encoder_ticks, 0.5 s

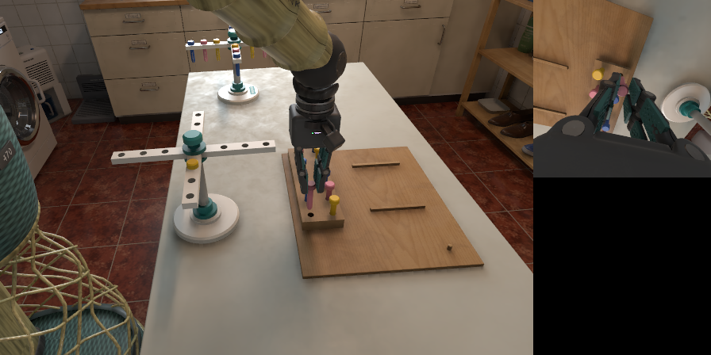R joints 131 15 36 99 -47 -53 142, 753 -50 130, 1 0 -100, -100 4 -1, 17. Torso joints 589. Base. Camera 624 -601 573, 6 78 -62, 99 -10 -2
3541,2219,2463,3178,1508,1445,3663,17,589,0,0,2048

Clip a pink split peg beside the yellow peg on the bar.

3658,2272,2488,3262,1544,1379,3662,0,588,0,0,2048
